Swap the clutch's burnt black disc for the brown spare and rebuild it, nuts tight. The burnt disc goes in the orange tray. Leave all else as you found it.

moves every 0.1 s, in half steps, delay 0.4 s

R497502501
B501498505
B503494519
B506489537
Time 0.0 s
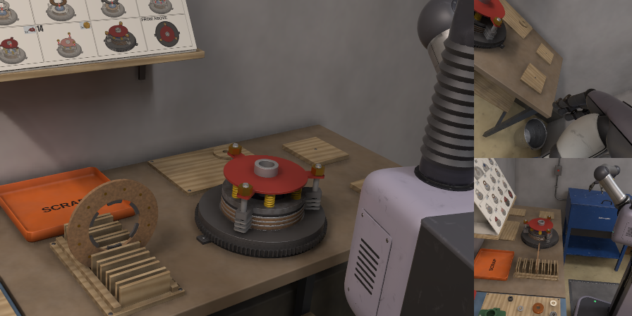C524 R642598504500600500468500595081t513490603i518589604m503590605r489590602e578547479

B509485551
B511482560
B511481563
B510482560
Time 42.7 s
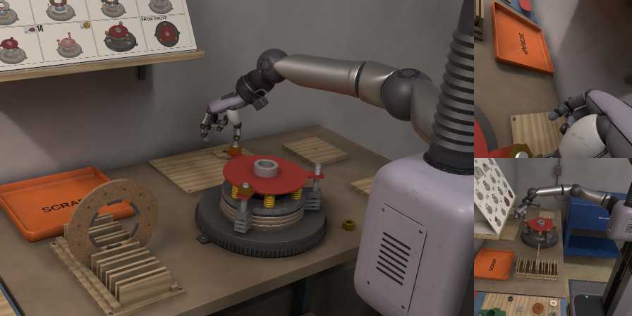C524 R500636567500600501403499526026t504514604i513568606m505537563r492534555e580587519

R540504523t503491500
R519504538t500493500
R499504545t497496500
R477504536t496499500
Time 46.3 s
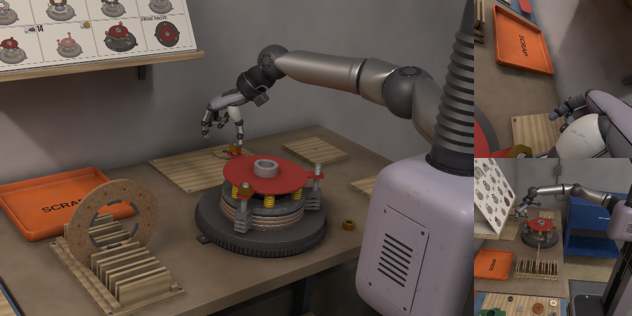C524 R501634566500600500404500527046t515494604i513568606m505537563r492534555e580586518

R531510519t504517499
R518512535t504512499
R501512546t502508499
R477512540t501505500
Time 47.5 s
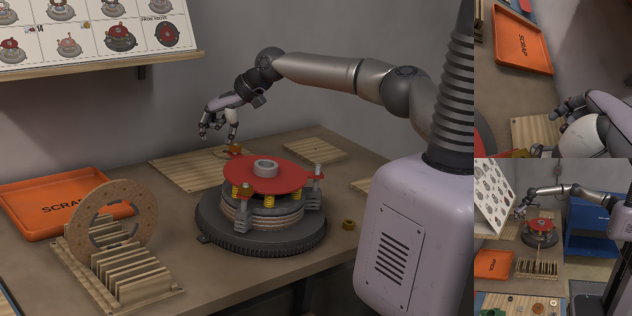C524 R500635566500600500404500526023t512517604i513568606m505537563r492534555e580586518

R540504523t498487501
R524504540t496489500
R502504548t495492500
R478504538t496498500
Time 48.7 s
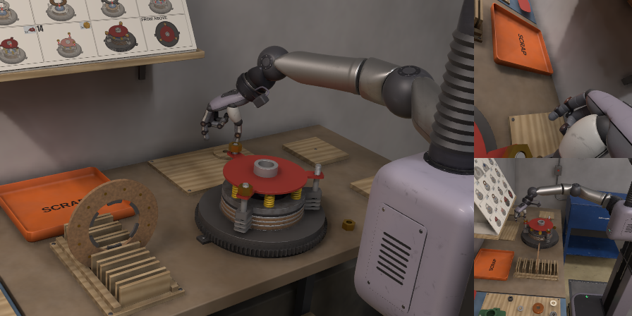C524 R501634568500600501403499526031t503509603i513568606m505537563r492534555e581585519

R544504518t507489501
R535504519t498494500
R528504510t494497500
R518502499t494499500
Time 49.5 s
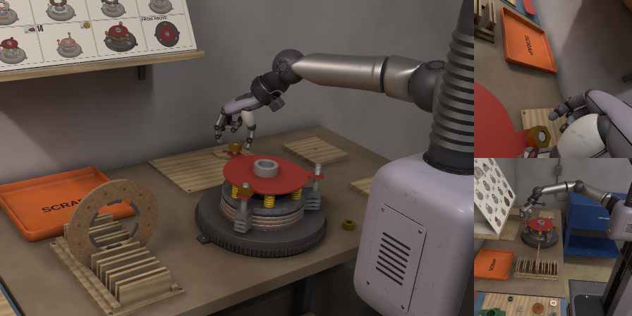C524 R510634564499600500404499526030t515510605i513568606m505537563r492534555e593583520

hold
R480506522
R462508539499500497500
R451510540
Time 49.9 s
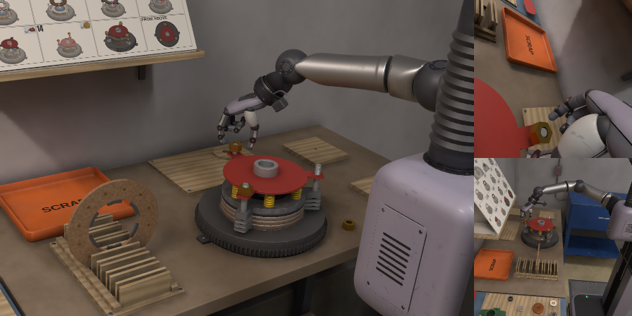C524 R510634564500600500404499526030t513510605i513568606m505537563r492534555e594583520

R448506526
R452502502
R457502482t502504500
R471500466t504505500
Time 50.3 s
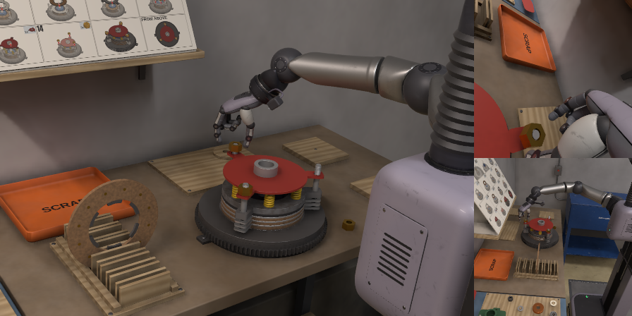C524 R506635568501600500404501526031t512509605i513568606m505537563r492534555e585585519

R490500457t507505501
R512502460t511501501e560476507
R532502474t510496501
R542506502t505494500
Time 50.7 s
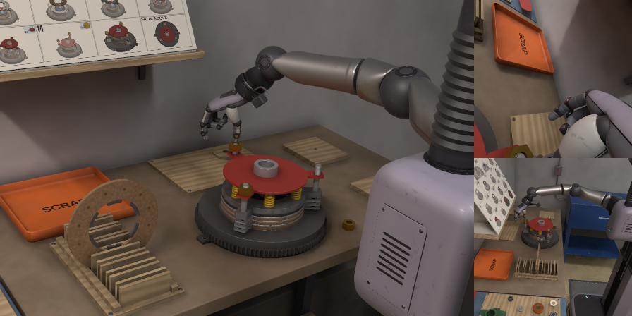C524 R500635568500600500403500526029t505511604i513568606m505537563r492534555e579586518

R536504523t500495500
R519504538t496496500
R501504544500500500500t493496500
R479504541t492499500
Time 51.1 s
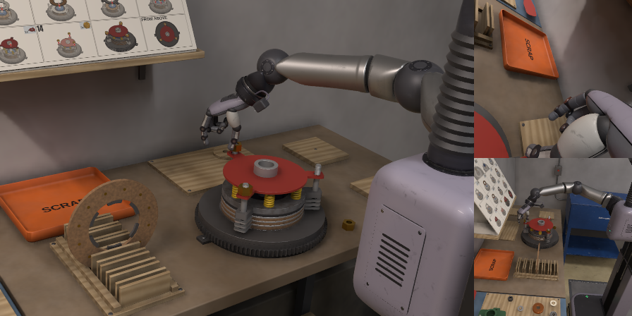C524 R504634562500600500404500526026t518514605i513568606m505537563r492534555e587583519

R461504527t492503500
R454502502t496504500
R458502481t499504500
R474500468
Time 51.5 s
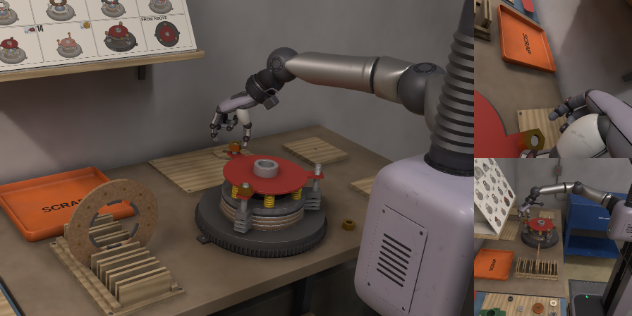C524 R505635569500600500404500526033t512507604i513568606m505537563r492534555e585585519

R494502461t504501500
R518504466t505498500
R534504480t504496501
R542504502t502494501e558490507
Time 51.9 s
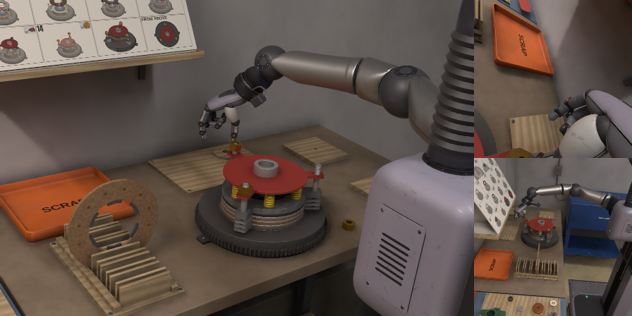C524 R499634567500600500403500526027t507514604i513568606m505537563r492534555e579585518

R540504519t500495500e545500506
R535504519t498496500
R530504510
R521502502t499500500
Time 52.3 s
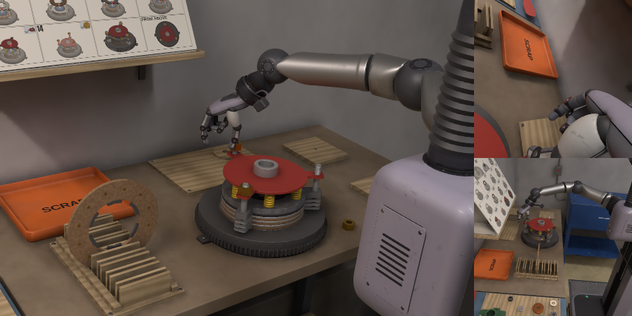C524 R505634562500600500404500526029t515511605i513568606m505537563r492534555e587582519

R509502499t499502500
hold
hold
hold
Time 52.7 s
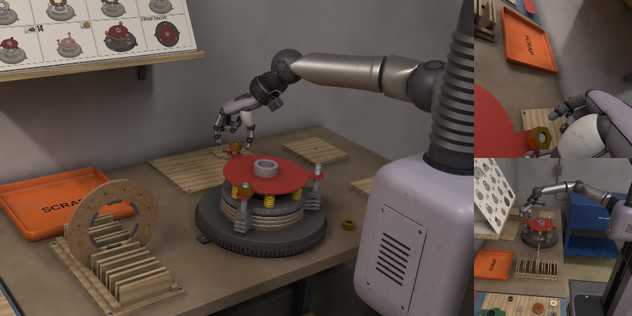C524 R510634564500600500404500526032t513508605i513568606m505537563r492534555e593583520

hold
R499502502500514500500
R497502501500530500500
R497502503500558500500
R496504500500582500500e498434484
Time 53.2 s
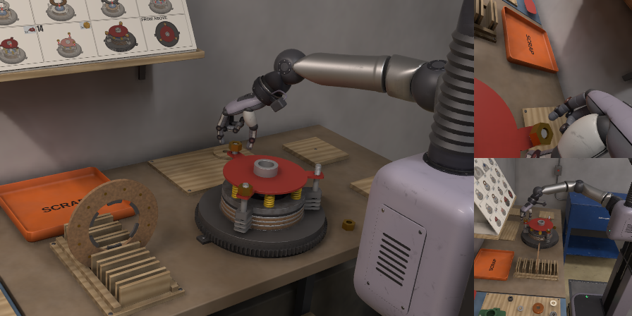C524 R510634564500600500404500526030t512510605i513568606m505537563r492534555e593583520

R496502500500598500500
R496502500499606502500
R497502503501608503500
R497502503502610501500e430458471
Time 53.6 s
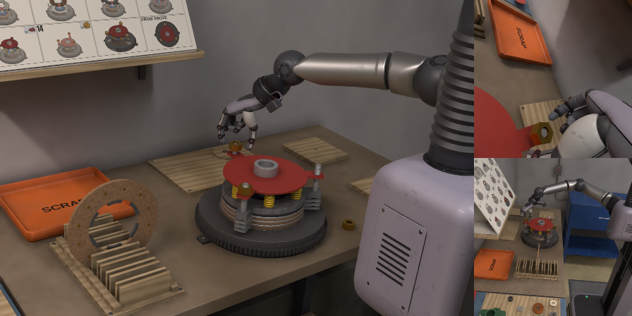C524 R510634564501600500412501547030t512510605i513568606m505537563r492534555e593576519

R497502503502610501500
R495502502500608500500
R496502500500578500500
R496502500500542500500
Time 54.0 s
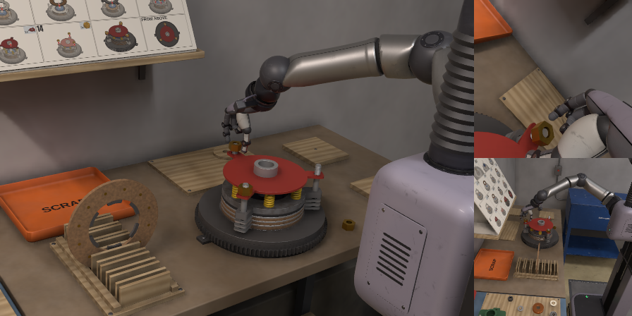C524 R510635564500600499456501590030t512510605i513568606m505537563r492534555e583567514

hold
R497504501t500503500i499497500
Rt500505500i499495500
Ri500495500
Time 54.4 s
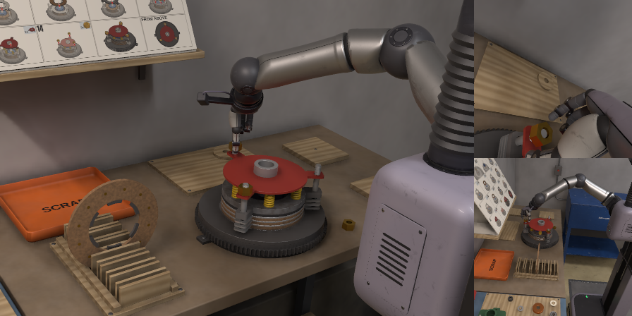C524 R510634564500600500511500599030t512510605i513568606m505537563r492534555e572567510

Rt500505500i500494500
Rt500505500i500494500
Ri500494500
Rt500505500i500493500
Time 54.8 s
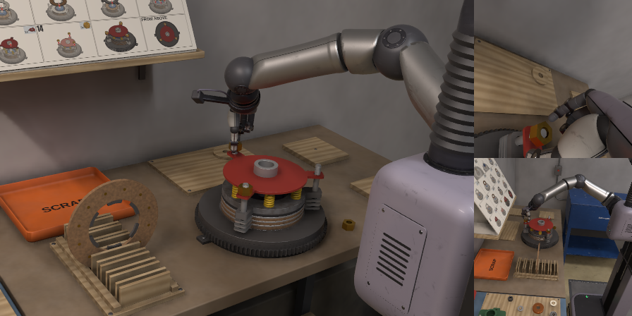C524 R510634564500600500514500599025t513513605i512565606m505537563r492534555e571567510

Rt500505500i500493500
Rt500506500i500498500
Rt500505499i500499499
Rt500503499i501493498
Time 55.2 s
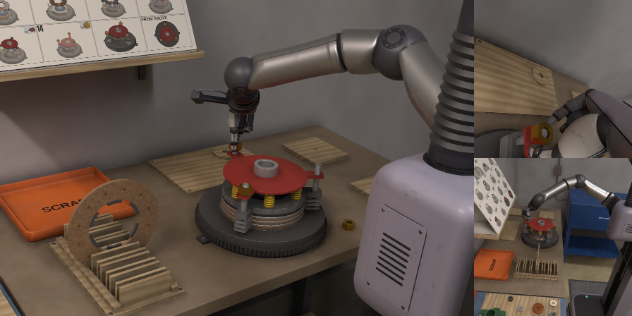C524 R510634564500600500514500599017t513518605i513558606m505537563r492534555e571567510

Rt500508498i502486497m500500498r500500499
Rt501514496i503480494m500500497r500500497
Rt502517495i504479493
R497502501500496500500m500500497r500500498
R497502501500460500500i503481493r500500498e545488512
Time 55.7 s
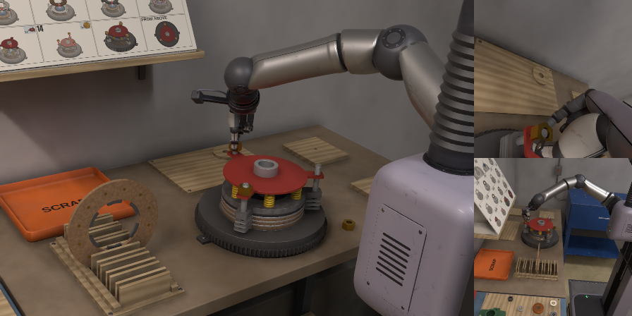C524 R510634564500600500514500599011t513523605i512556606m505537563r492534555e571567510

R496504500500416500500m500500497r500500498
R497504501500384500500r500500498
R497502501500372500500e604518530
R497502501500376500500t503517494m500500498r500501498
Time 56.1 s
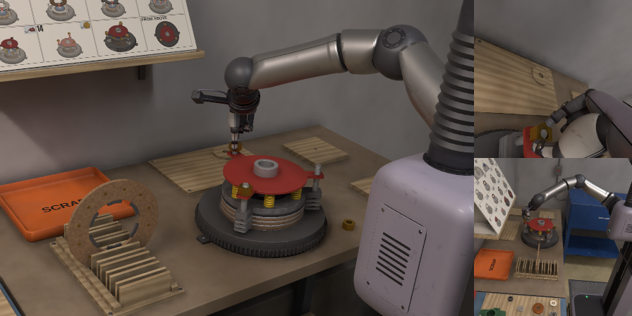C524 R510634564500600500508500600010t512523604i515554606m506537558r492534552e573567511

R497502501500384500500
R499498502502406501500
R499488502501442503500t504517495m500500498r500501498
R499476502
